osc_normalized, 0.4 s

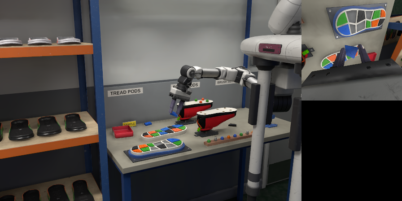R 497 423 186, -2 33 -94, -36 88 32, 39. Base. Camera -907 768 597, 96 -15 -23, -16 -99 -2

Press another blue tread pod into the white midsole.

[-0.356, 0.396, -0.266, -0.392, 0.170, 0.222, 0.48, 0.000, 0.000, 0.000]
